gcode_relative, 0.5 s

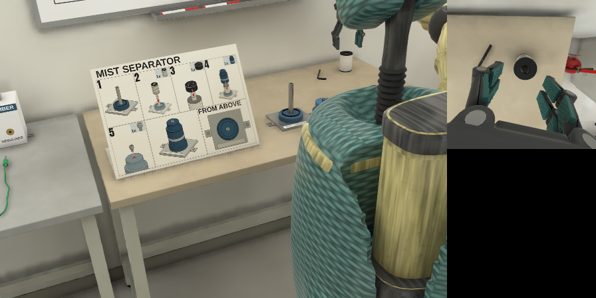R 954 -515 113, 0 -1 -100, -27 -96 1, 72. Base. Camera -585 515 700, 83 -27 -49, -35 -94 -6

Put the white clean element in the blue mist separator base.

G91 G1 X12.0 Y-6.9 Z-39.8
